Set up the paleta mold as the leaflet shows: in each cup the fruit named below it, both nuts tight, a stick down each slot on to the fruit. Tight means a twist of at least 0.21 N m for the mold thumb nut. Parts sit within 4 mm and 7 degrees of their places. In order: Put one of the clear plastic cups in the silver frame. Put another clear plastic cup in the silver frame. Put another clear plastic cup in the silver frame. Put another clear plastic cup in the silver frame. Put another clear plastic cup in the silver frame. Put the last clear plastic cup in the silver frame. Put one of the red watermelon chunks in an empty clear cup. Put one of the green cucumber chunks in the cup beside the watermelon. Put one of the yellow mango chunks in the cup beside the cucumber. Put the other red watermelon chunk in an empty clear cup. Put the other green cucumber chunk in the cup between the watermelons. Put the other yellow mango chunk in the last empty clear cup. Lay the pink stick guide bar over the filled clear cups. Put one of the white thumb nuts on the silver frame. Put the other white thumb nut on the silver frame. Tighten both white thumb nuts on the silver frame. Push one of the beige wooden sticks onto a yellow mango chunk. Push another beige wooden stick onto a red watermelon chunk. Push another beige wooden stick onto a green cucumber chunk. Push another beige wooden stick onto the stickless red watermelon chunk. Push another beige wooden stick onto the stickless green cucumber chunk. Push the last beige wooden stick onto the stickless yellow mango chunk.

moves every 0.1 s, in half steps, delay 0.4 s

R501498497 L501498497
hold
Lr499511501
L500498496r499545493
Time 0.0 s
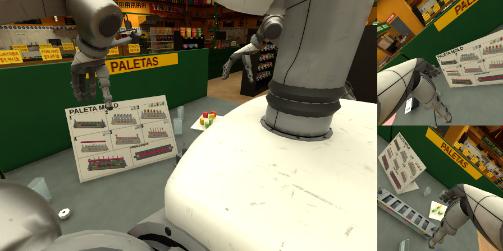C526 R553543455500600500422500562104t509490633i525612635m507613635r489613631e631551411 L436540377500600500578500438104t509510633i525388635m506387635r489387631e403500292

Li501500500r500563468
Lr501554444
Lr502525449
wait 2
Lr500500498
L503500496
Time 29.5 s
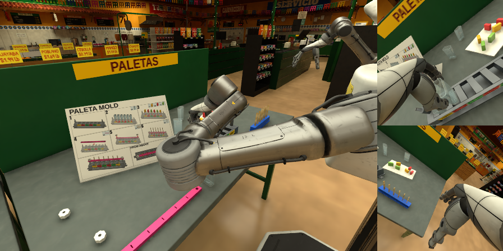C526 R672543532500600500426500567104t509490633i525612635m507613635r489613631e746552483 L512594434500600500575500433049t513483634i525418635m507418636r489453560e495564337

L501538497t498487498
L501522497t498487498
Lt498487498
Lt498487498
Lt498488498
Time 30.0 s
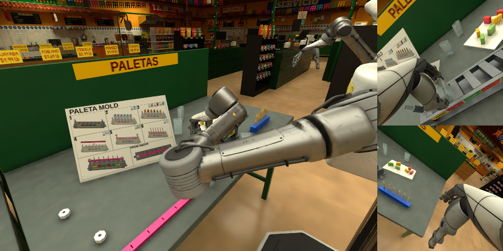C526 R672543532500600500426500567104t509490633i525612635m507613635r489613631e746551482 L513605433498600500575501433049t513483634i525418635m507418636r489453560e497570335

Lt498488498
Lt499494499i500503499m500503499
L501500497t500499500i500499500m500500501
Lt500501500m500499500
Li500499500m500499500
Lt500501500i500499500m500499499
Lt500501500m500499500
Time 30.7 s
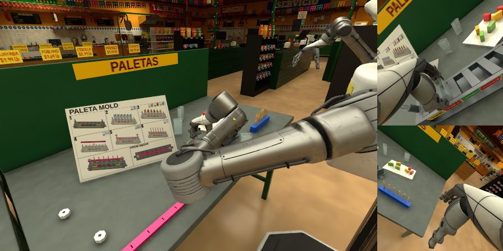C526 R672543532500600500426500567104t509490633i525612635m507613635r489613631e746551482 L513608433498600500575502433049t513484634i525419635m507418636r489453560e498572335

L498498496t499505500i500495500m500495500
Lt499506500i500492500m500492500r500502505
L501490497t499504500r501503507
L501478497t500501500r500502508
L501464497t500499500i500499500m500499500r500501506
L501450497
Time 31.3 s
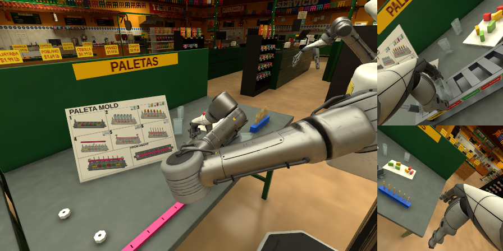C526 R672543532500600500426500567104t509490633i525612635m507613635r489613631e746551482 L513608433498600500575502433057t512488634i526414635m507414636r489453560e498572335

L501452497r500500502
L499462498r500500501
L501478497
L501490497
hold
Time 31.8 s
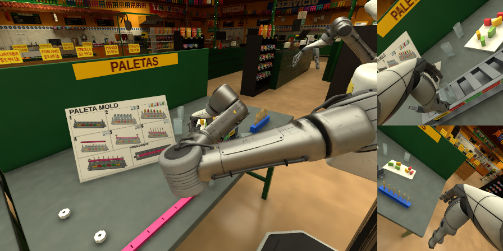C526 R672543532500600500426500567104t509490633i525612635m507613635r489613631e746551482 L513599433497600500575502434065t512490634i526409635m507408636r489456570e497568336

hold
hold
B502498500
B509493500
B519485500
B528477501
